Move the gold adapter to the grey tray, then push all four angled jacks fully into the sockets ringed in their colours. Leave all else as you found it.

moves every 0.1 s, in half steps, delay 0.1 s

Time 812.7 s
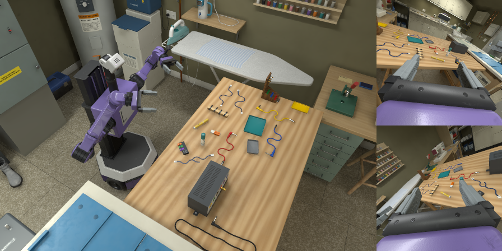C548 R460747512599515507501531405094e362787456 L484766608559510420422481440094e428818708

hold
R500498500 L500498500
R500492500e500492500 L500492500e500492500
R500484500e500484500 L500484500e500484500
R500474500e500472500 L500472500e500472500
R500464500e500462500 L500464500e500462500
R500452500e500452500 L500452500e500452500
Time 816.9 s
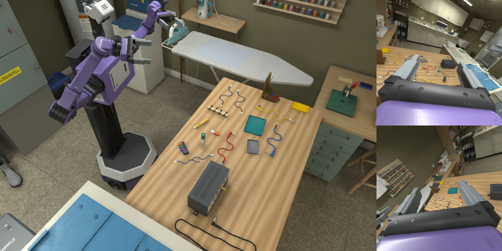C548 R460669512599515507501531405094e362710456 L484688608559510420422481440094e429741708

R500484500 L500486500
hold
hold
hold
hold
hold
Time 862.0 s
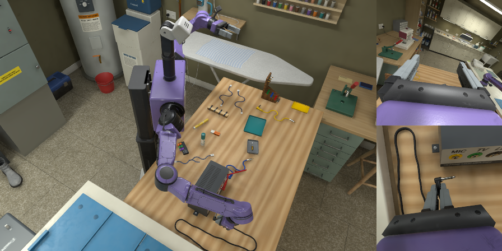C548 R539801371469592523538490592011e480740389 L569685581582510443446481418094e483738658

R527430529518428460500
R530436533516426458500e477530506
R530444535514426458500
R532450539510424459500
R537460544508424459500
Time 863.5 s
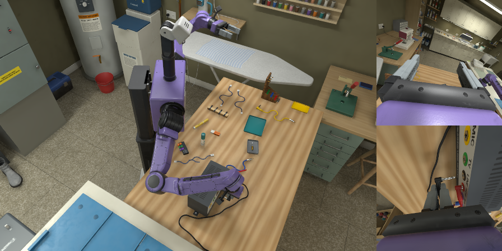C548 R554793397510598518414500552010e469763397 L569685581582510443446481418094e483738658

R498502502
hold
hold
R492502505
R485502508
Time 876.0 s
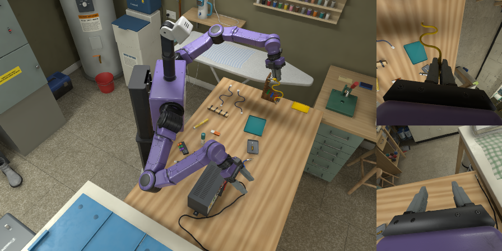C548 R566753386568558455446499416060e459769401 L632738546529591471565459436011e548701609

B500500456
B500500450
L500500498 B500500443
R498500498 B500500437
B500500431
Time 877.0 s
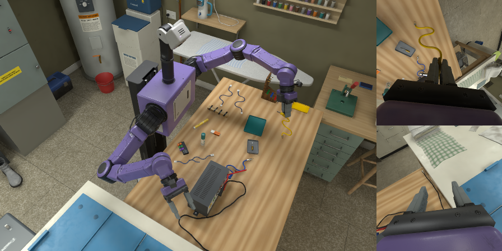C548 R496753356542558430415499448060e407769417 L625738471514591461531459414011e576701565

B500500416
B500500416
B500500417
B500500420
B500500423
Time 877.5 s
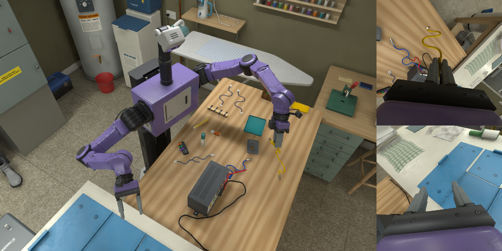C548 R437754356517558420402500479060e372769446 L598738421500591459500459409011e583701522

B500500427
B500500431
B500500437
R502498502 B500500443
L502500502 B500500449
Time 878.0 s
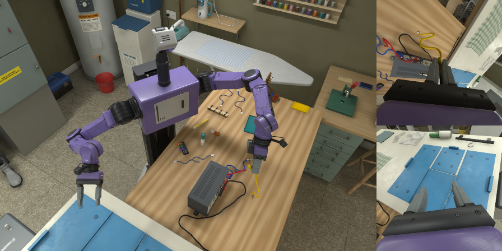C548 R398754367497558418400500503060e358769468 L570738393490591460479459411011e580701498

B500500456
R502500500 B500500464
L502500502 B500500472
B500500480
R504498500 L502500502 B500500489
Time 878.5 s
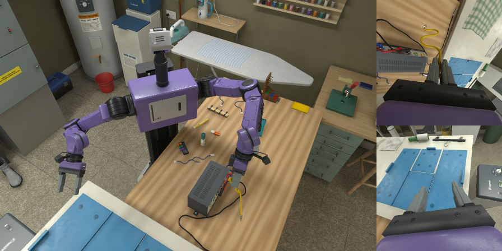C548 R375754380485558420402500518060e350769485 L549738379484591462465459416011e575701481

R504498498 L504500502
hold
hold
hold
hold
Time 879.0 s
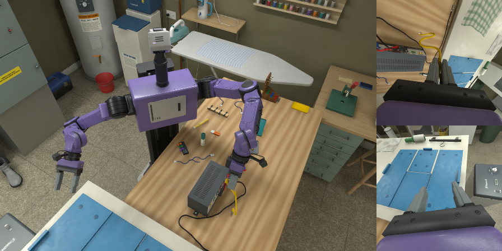C548 R373753381483558420402499520060e349768487 L546738378483591463464459416011e575701479

hold
hold
L502500500502496502500
L508504499509478505500
L514510499517458510500
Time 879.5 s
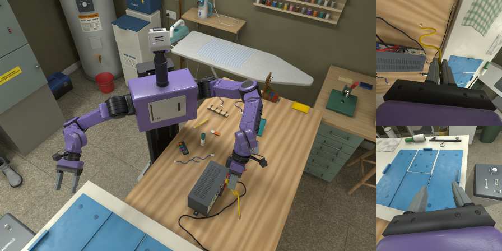C548 R373753381483558420402499520060e349768487 L546738378483591463464459416011e575701479

L518526496522442516500
L520544498526432517500
L518562498526428515500
L518570500526428513500
L514576501526428513500
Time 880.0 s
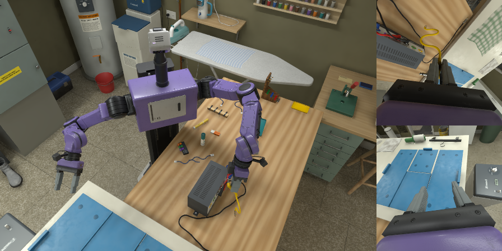C548 R373753381483558420402499520060e349768487 L549744377487595471500470405011e571703475

L510582501523426512500
L508586503523426510500
L506592503523426508500
L505598506523424508500
L503606506521426506500
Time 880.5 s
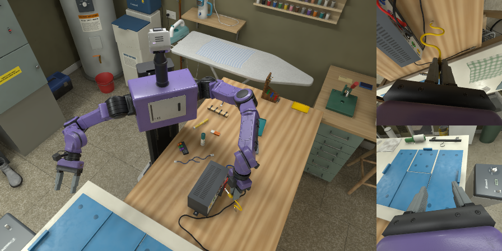C548 R373753381483558420402499520060e349768487 L552760377492598481548487413011e569708471

L499618506519432504500
L497628506516440502500
L489638509512454501500
L483640514508468501500
L474624519504482502500
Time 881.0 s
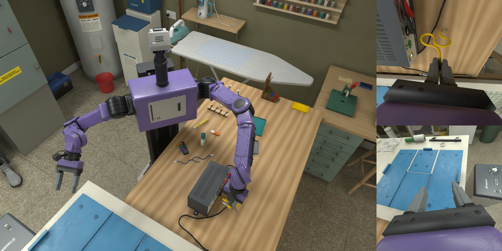C548 R373753381483558420402499520060e349768487 L551783378495599491581499442011e567718466

L466598522
L472562519
L483532512
hold
hold
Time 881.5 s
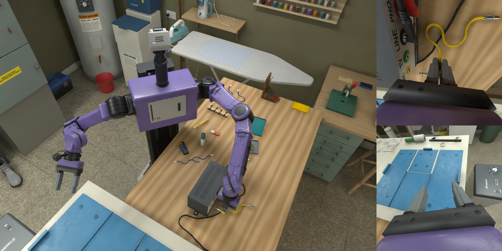C548 R373753381483558420402499520060e349768487 L546802382495600493586500449011e568725465

hold
hold
L490500505
L483500510
L477500512
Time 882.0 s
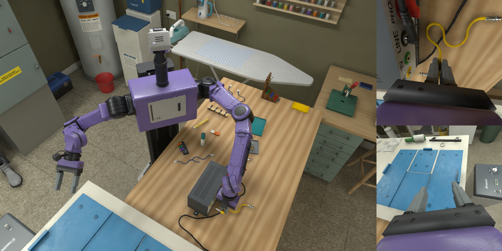C548 R373753381483558420402499520060e349768487 L546802382495600493586500449011e568725465

L475500515
L476500517500500498500
L474500517500502498500
L474500517497506494500
L474500517495510490500
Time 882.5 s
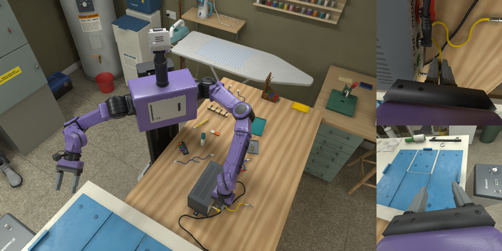C548 R373753381483558420402499520060e349768487 L541802385496600492586499448011e569723466

L475500515493512489500
L476500517495510490500
L475500515
R494500505 L479500512500506496500
hold
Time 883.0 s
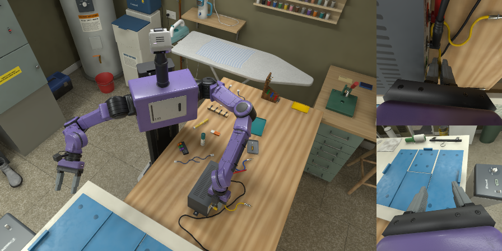C548 R374753381483558420402499520060e349768486 L538802387501599488583492445011e569721466

hold
hold
L492500503505498508510
L498498500509492513506
L502482500509490513500
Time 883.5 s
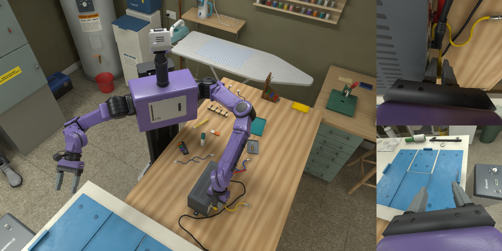C548 R373753381483558420402499520060e349768487 L538802387501599489584494446019e569721466

L498464502
R500500500 L504450504
L506448503
L508458501
L510472499
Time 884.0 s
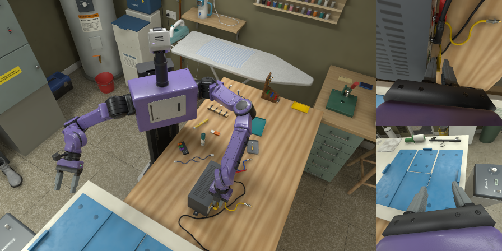C548 R373753381483558420402499520060e349768487 L538795387496600493586500449017e569719467

L529484485
L547494471
L539506466
L519516466
L497522468
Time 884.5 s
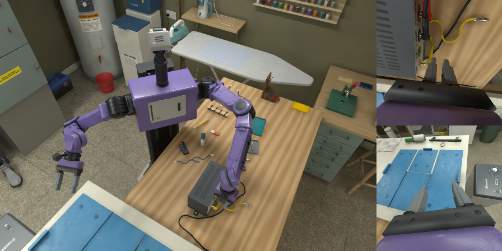C548 R373753381483558420402499520060e349768487 L544793383496600493586500449017e569719466

L483524470
L479524470
L479524472
L478518484
L476510497
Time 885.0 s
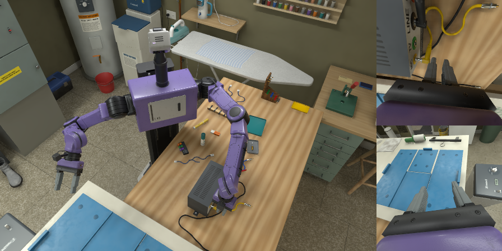C548 R373753381483558420402499520060e349768487 L541798377496600493586500449017e562724462

L475502509
L473500515
L468500517
R496500502 L462500520
R492500505 L462500520
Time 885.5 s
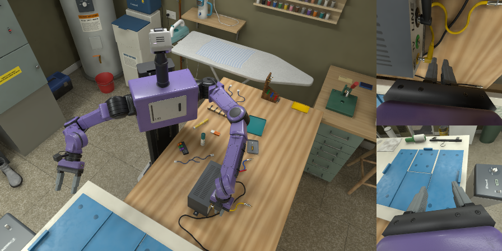C548 R374753381483558420402499520060e349768486 L538798378497600492586499449015e561724462

hold
hold
hold
hold
R494500503
hold
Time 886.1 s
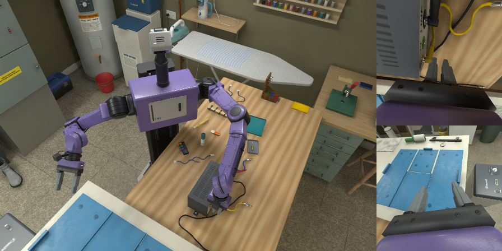C548 R374753381483558420402499520060e349769487 L537798379497600492586498449014e562723462

hold
L500484498
L517464490506500501535
R496500502 L532428499514500497500
R498498502 L536394520525500489500
L522366558536500482500
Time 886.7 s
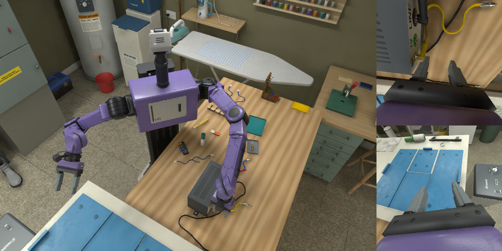C548 R374754380483558420402499520060e349769487 L541794377499600496586499449049e560723461

R495498509 L525366582544500475500
L523376590549498473500
L525384588549498473500
L522396574540498478500
L514412557527498485500
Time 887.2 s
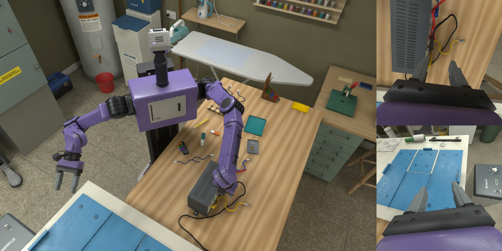C548 R373754381483558420402499520060e349768487 L546770392515596524586499448049e552710462

L508440535
hold
hold
L502496502
L500498502502500500500
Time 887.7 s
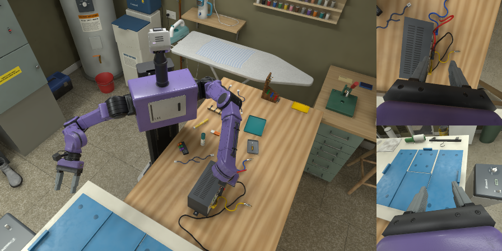C548 R373753381483558420402499520060e349768487 L547761397519593532586500449049e549704463

hold
hold
hold
hold
hold
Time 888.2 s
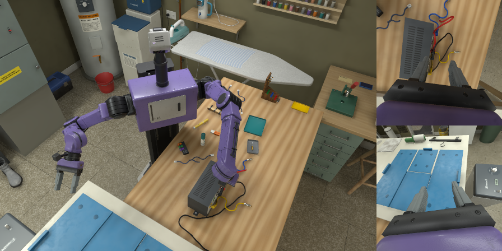C548 R373753381483558420402499520060e349768487 L547760398519593532586500449049e549704463

hold
hold
hold
hold
hold
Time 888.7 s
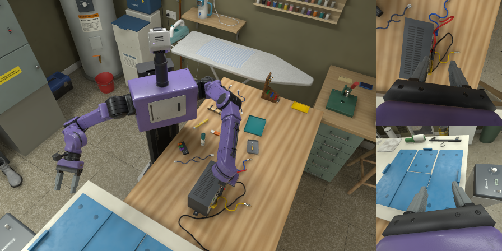C548 R373753381483558420402499520060e349768487 L547760398519593532586500449049e549704463

hold
hold
hold
hold
hold
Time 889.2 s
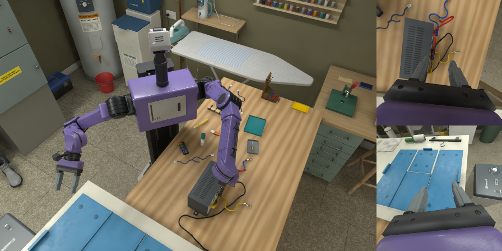C548 R373753381483558420402499520060e349768487 L547760398519593532586500449049e549704463

done
